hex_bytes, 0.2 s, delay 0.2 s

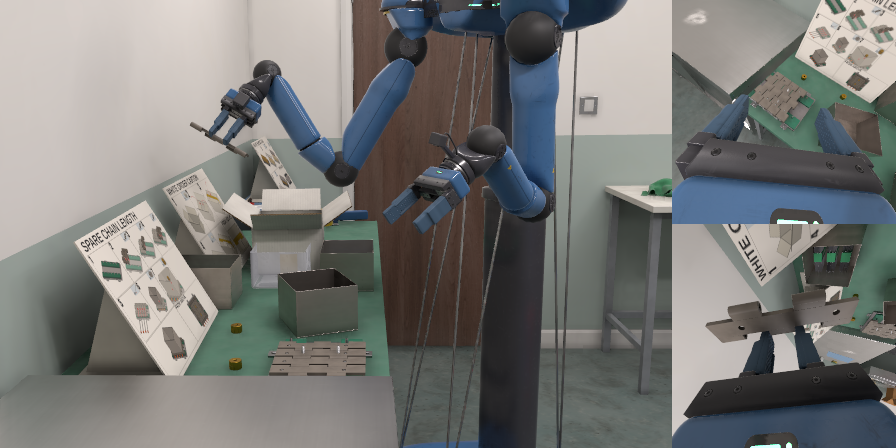R -294 121 1783, -50 67 -55, 85 49 -18, 31. L 125 247 1277, -73 58 -37, -46 0 89, 94. Base. Camera 512, 0 19 98, 100 1 0

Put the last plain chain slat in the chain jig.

800800800800800800FEC8008008008008008000008F8A36847
